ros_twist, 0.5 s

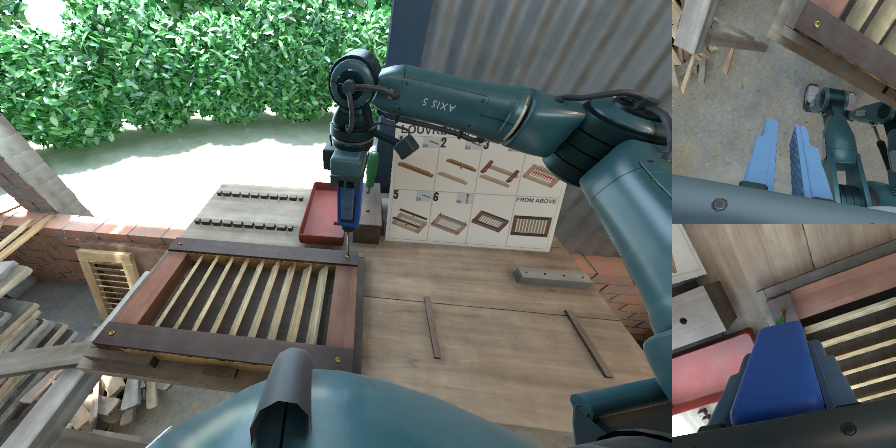R 467 -93 200, 0 0 -100, -93 37 0, 42. L 258 385 205, 0 -1 -100, 0 -100 1, 13. Base. Head -9 43. Camera 110 -12 489, 72 -11 -68, -15 -99 0

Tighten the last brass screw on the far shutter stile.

right_twist: {linear: {x: 0.000, y: 0.000, z: -0.007}, angular: {x: 0.00, y: 0.00, z: 0.00}}
right_gripper: {position: 0.032}
left_twist: {linear: {x: 0.000, y: 0.000, z: 0.000}, angular: {x: 0.00, y: 0.00, z: 0.00}}
left_gripper: {position: 0.013}
cmd_vel: {linear: {x: 0.000, y: 0.000}, angular: {z: 0.000}}
head: {pan: 0.00, tilt: 0.00}
